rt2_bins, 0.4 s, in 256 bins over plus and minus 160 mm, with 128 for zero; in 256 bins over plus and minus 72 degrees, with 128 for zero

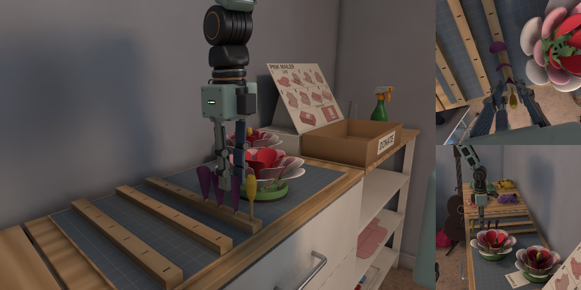R 434 -25 908, -1 0 -100, 0 -100 0, 31. Base. Camera 75 369 1108, 69 -68 -25, -71 -70 -3

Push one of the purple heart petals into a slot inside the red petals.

0 128 128 129 128 128 128 201 128 128 128
